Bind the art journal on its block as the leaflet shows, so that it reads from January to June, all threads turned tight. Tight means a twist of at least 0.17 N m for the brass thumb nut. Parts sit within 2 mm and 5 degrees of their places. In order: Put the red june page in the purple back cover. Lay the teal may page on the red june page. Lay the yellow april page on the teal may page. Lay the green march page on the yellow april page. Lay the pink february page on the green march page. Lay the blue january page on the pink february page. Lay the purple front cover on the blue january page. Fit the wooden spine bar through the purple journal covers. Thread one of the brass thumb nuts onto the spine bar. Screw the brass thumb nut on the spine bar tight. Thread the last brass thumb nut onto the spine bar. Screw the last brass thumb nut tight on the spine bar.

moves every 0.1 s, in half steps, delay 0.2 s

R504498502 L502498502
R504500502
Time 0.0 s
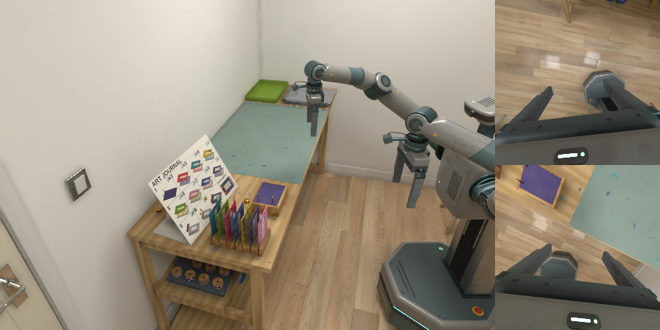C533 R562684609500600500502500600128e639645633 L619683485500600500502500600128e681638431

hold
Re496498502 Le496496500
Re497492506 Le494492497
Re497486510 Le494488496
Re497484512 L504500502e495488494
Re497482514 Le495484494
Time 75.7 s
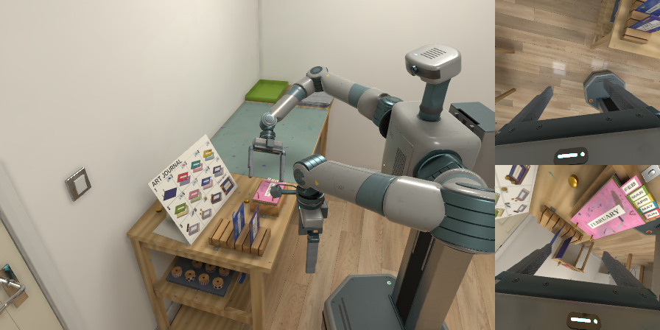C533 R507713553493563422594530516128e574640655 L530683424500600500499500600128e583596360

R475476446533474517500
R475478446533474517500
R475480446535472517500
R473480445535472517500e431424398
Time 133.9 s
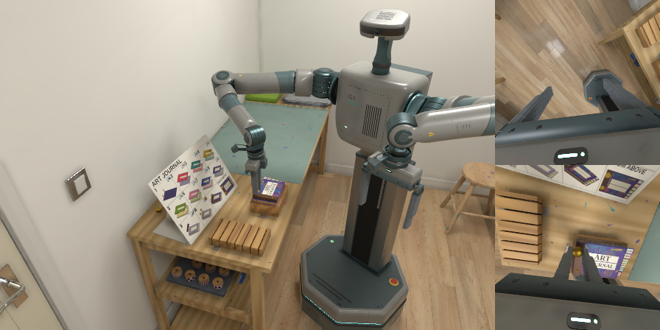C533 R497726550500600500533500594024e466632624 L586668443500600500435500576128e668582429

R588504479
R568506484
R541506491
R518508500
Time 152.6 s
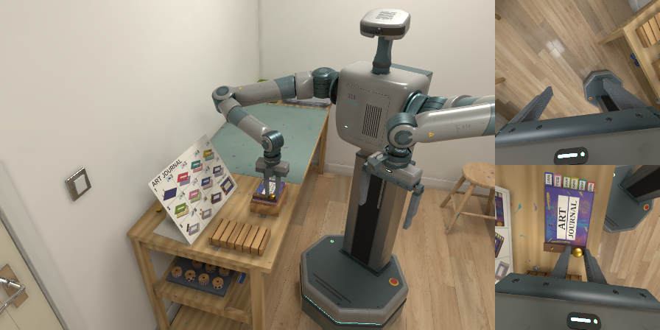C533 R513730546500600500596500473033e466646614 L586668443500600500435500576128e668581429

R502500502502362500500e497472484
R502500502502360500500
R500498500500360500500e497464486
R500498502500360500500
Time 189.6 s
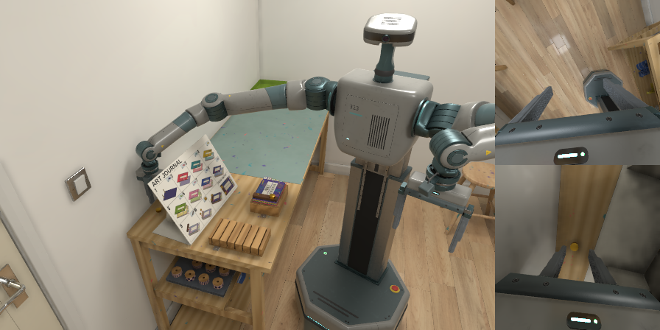C533 R388743555500600500594500467056e457648597 L604668419500600500423500564128e687582419

hold
hold
R502496502500500500460
R502496502500500500460
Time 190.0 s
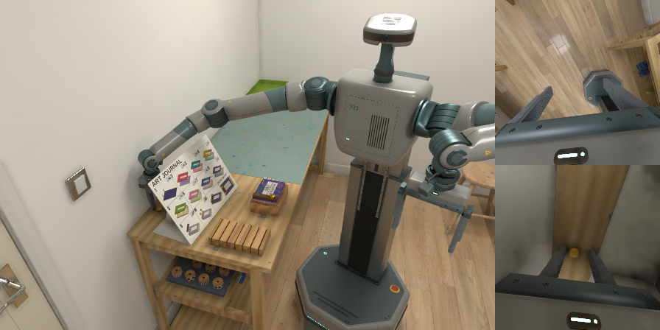C533 R388751555500600500594500467056e457652594 L604668419500600500423500564128e687581419

R502498500500500500460
R504498500500500500489
R504492500
R504470500
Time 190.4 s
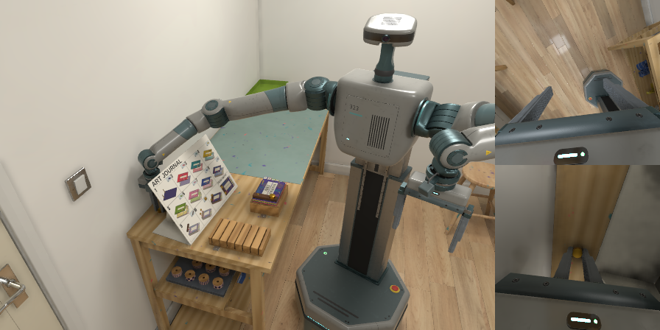C533 R388751555500600500594500467024e457652594 L604668419500600500423500564128e687582419

R502448500
R502450502
R504468500
R504488500
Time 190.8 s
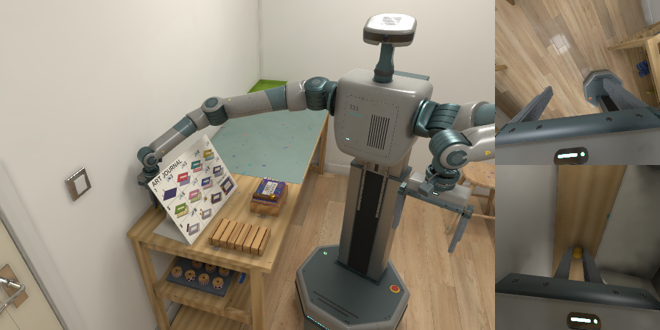C533 R387747555500600500594500467024e457650596 L604668419500600500423500564128e687582419

hold
R502498500
hold
hold
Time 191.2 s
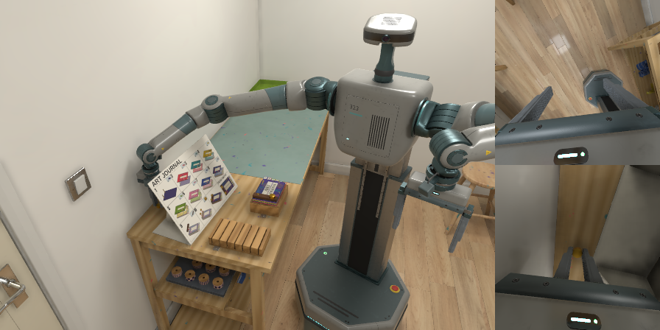C533 R388744555500600500594500467024e457649597 L604668419500600500423500564128e687582419

R504452500
R504408500
R502372500
R504366502
R504366500e499442516
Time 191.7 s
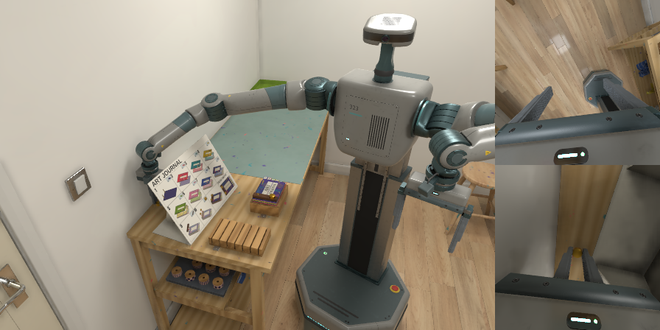C533 R387739555500600500594500467024e457646600 L604668419500600500423500564128e687581419

R504366500
R504366500
R504366502
R504366502
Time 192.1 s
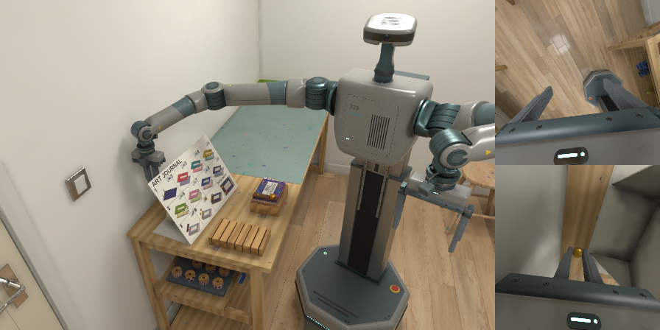C533 R388716555500600500594500467024e456635605 L604668419500600500423500564128e687581419

R508366499
R525374492
R544386484502498500500
R566414478502484500500
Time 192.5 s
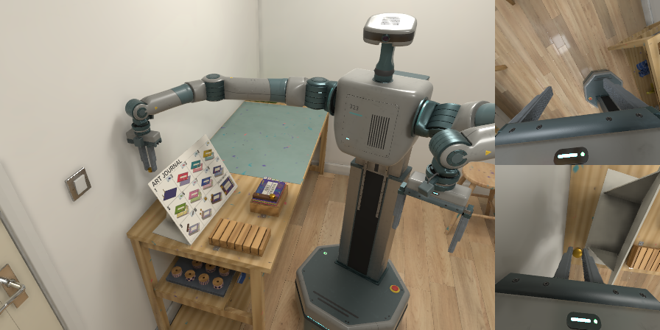C533 R388693555500600499594500467024e457627606 L604668419500600500423500564128e687581419

R585444473500470500500
R593474470500458498500e511492535
R595490468500454498500
R593498466500452498500
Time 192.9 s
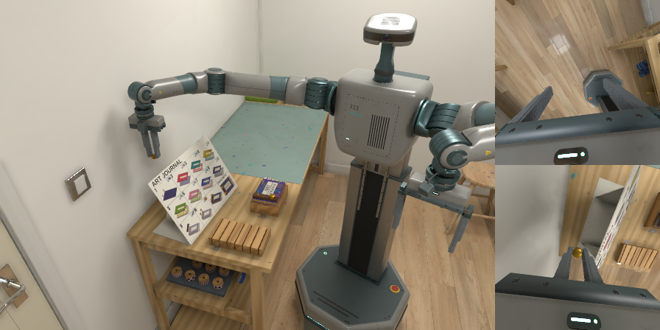C533 R397678552499600500596501474024e458623611 L604668419500600500423500564128e687581419

R593500466500452498500
R595500466500452498500
R595500468500452498500
R593502466500454498500
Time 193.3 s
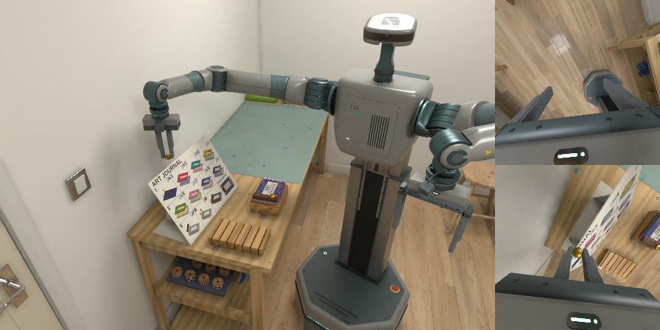C533 R412676546499600500600501501024e460622616 L604668419500600500423500564128e687581419

R591506466500454498500
R591512464498454498500
R589518464498452498500
R587526463500452498500e495502486
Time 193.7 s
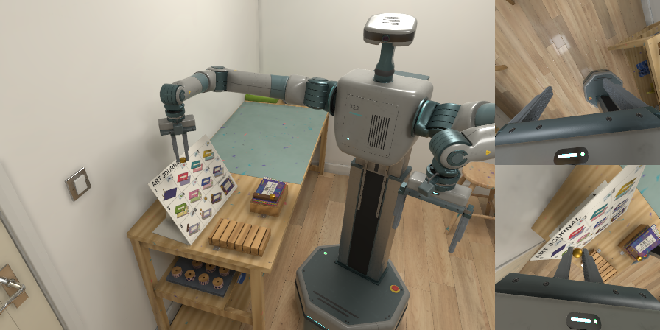C533 R428677540499600501596501529024e460623618 L604668419500600500423500564128e687581419

R583532463500452498500e494500479
R579536463500454498500
R578540463500454498500
R576544462500454500500
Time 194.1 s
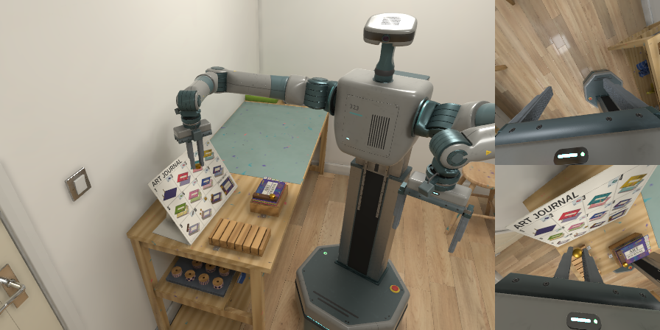C533 R442681534499600500584501554024e460624616 L604668419500600500423500564128e687581419

R576544462500452500500
R576544460498452500500
R578544461498454498500
R578544463500454498500
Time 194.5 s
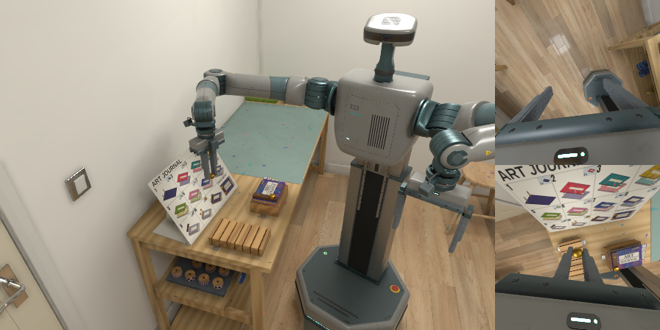C533 R455689527499600500566500575024e458625612 L604668419500600500423500564128e687581419

R578544463500454500500e489510447
R576544462500452500500e491508443 Le496500498
R574544462500454500500
R565540467500462498500
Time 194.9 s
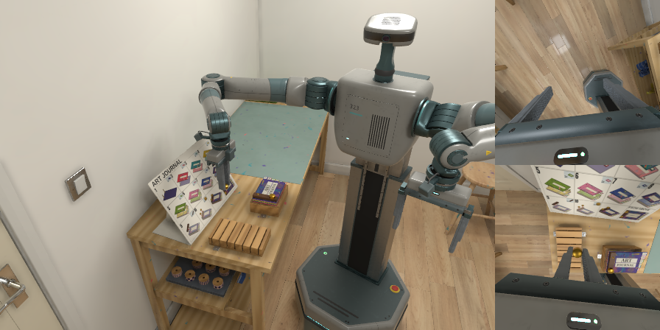C533 R468697520500600500542500591024e456628604 L604668419500600500423500564128e687581419

R555528473498472500500
R533516485498484500500
R518508496
hold
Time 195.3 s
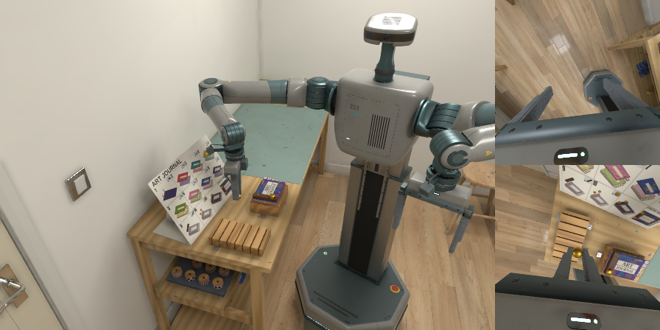C533 R479704514499600500520500598024e455630595 L604668419500600500423500564128e687581419

R502498502
hold
hold
hold
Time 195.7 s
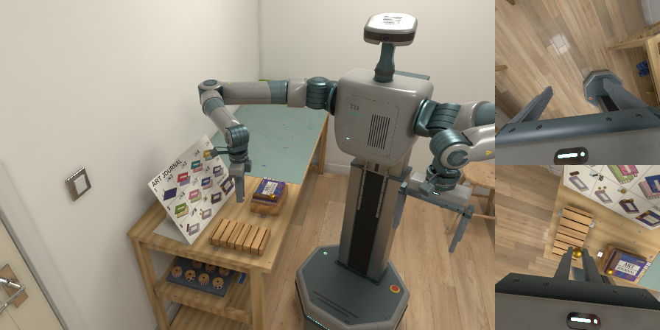C533 R481705513499600500516500599024e455630594 L604668419500600500423500564128e687581419

R500498502
R498498502
hold
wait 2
B499500499
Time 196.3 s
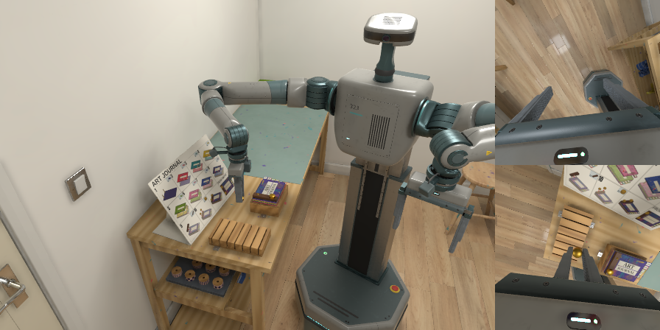C533 R481705513499600500516500599024e455630594 L604668419500600500423500564128e687581419

B492497489
B481493471
R501498506 B469489455
R501496514498500500500 B464488448
B466488451
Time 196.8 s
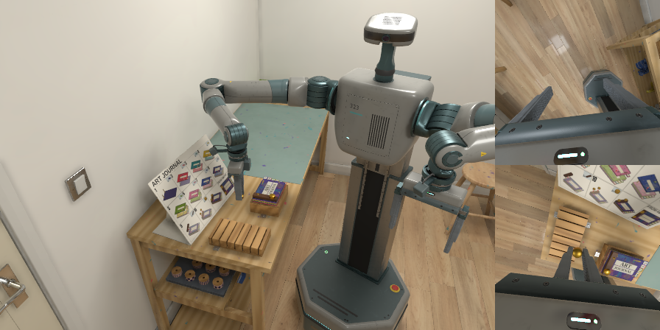C533 R480705520499600501520499598024e457630603 L600669421500600501425499566128e684581420

B476491465
B490496484
hold
hold
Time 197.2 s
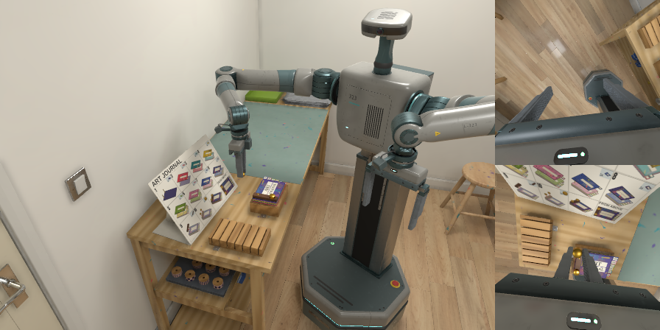C533 R482705555499600499533502594024e470630638 L588667443500600499435501576128e669581426

R502500496
hold
hold
hold
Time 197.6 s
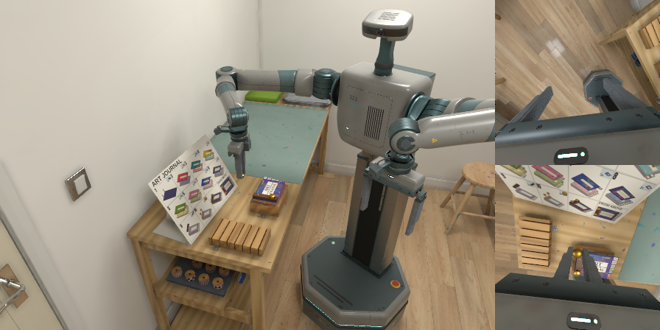C533 R481706552500600501533499594024e470630637 L586669438500600501435500576128e668581425

hold
hold
hold
hold
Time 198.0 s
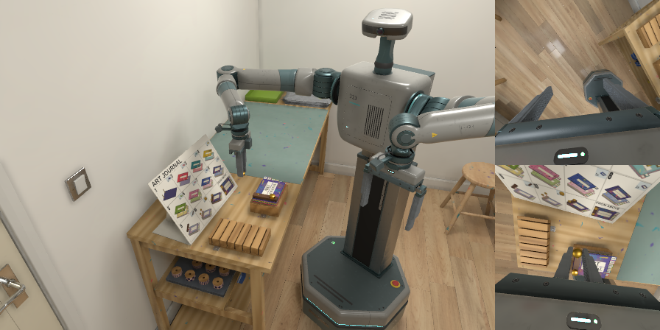C533 R482705555499600500533501594024e470630638 L587668441500600500435500576128e669581426

hold
R502502504
R502532502
R502562504
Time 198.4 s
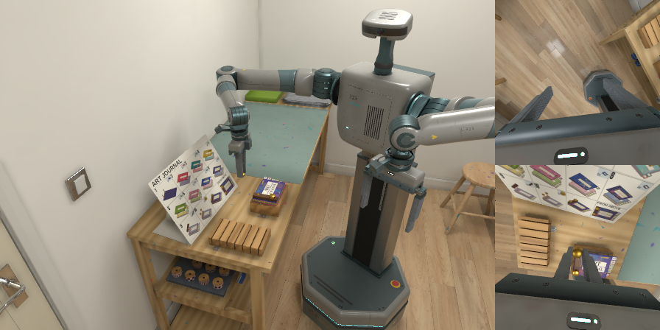C533 R482705554500600500533500594024e470630638 L587668440500600500435500576128e669581426

R504572504
R504558504
R504532502
R504514502
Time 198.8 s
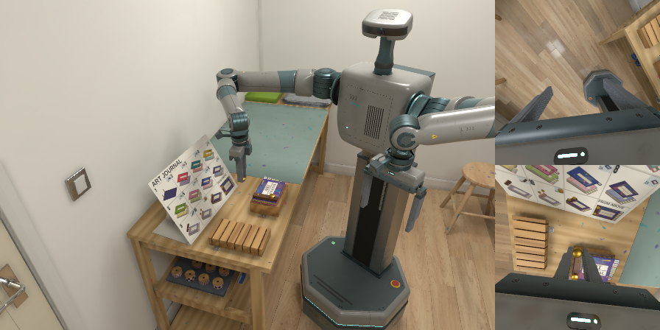C533 R482713554500600500533500594024e470634638 L587668440500600500435500576128e669581425

hold
hold
hold
hold
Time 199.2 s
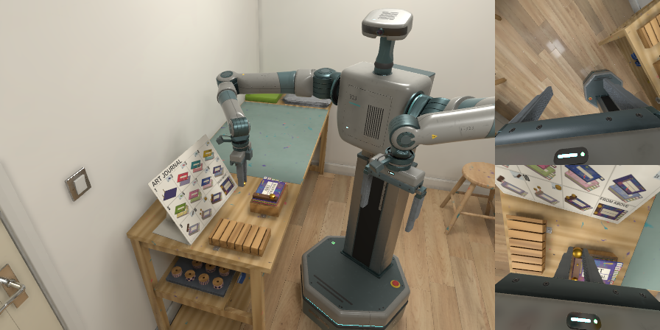C533 R482718555499600500533500594024e470636638 L587668440500600500435500576128e669581426

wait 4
R530512497
R559528491
R583540487
R584542485e492526455
R563532489
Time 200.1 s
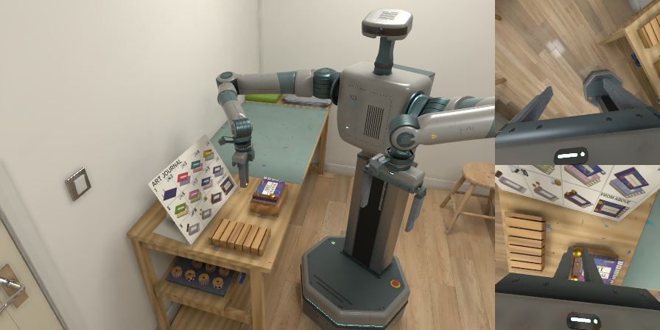C533 R486720554499600500533500594024e470638636 L587668440500600500435500576128e669581426

R539524495
R516514499
R506510501
R502506502
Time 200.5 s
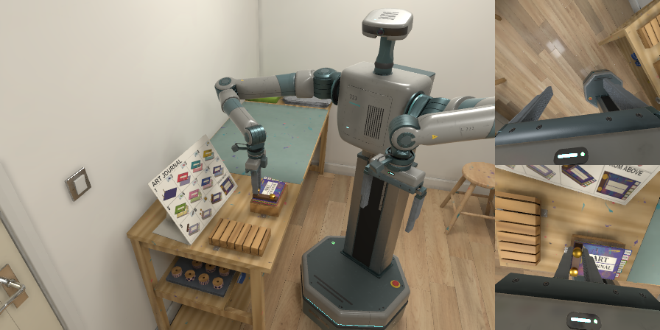C533 R497726552499600500533500594024e469642630 L587668440500600500435500576128e669581425

R502506502
R502506502
hold
R500502500
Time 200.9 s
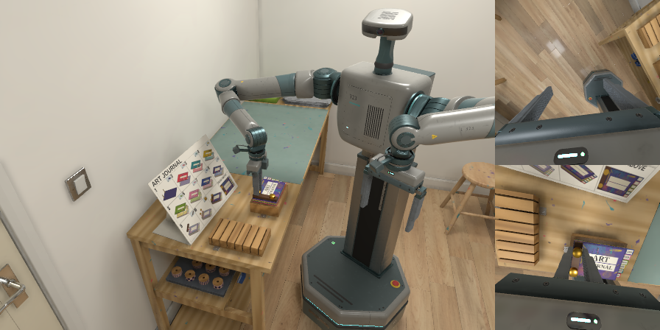C533 R498728552499600500533500594024e469643629 L587668440500600500435500576128e669581425

R500500500
hold
hold
R502500502
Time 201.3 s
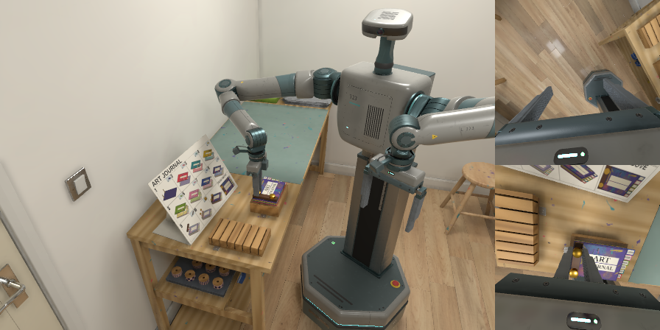C533 R498729551500600500533500594024e469643629 L587668440500600500435500576128e669581425

R502502502500508500500
R502502502500546500500
R502500502500590500500
R502500502498622500500e502512504
R502500502498634500500
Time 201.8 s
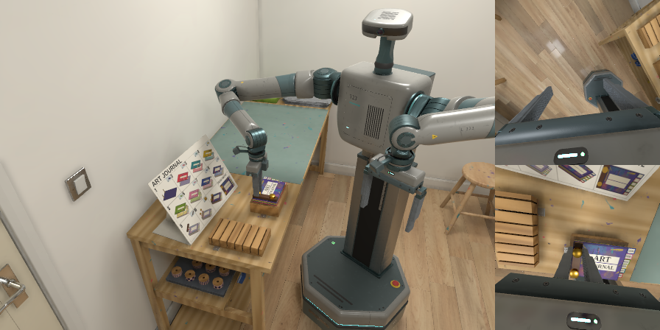C533 R498729552500600500540500592024e469644629 L587668440500600500435500576128e669581425

R502500502498636500500
R502500502500638500500
R502500502500638500500
R502500502500638500500e504518500
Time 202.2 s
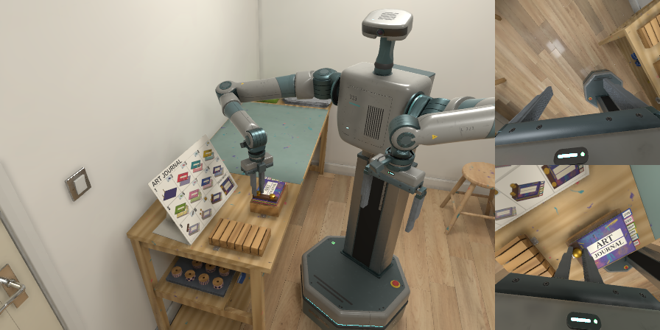C533 R498729552500600500591500541024e469646630 L587668440500600500435500576128e669582426

R502500500498636500500
R502500500498636500500
R502500500498638500500e504518500
R502500500500638500500
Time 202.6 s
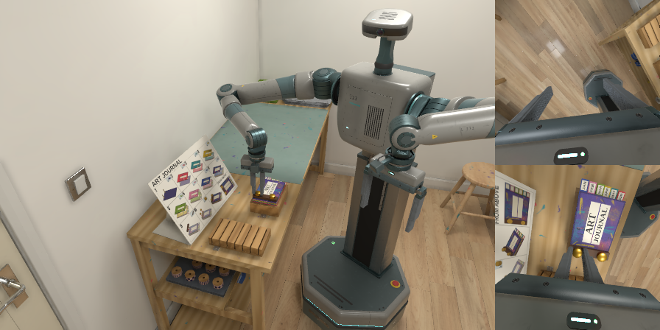C533 R498729552500600500592500461024e470649631 L587668440500600500435500576128e669581426

R502500500500638500500
R502500500500638500500e504520500
R500500500500638500500
R500500500498638500500
